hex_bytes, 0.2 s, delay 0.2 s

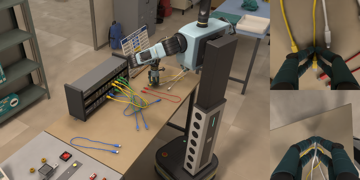R 418 1161 1882, 0 100 0, 65 0 -76, 0, tips 19 -3 131, 19 8 132, -19 5 131, -19 -4 131. L 148 1203 1740, 0 100 0, 38 0 -93, 0, tips 19 7 132, 19 -8 132, -19 -12 130, -19 12 131. Base. Camera 1219, 0 59 81, 100 0 0

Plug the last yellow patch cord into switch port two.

800800800800800800FFF8008008008008008008008008008008008007A381375C800800800FFC800800800800800800800800800800800800800800800
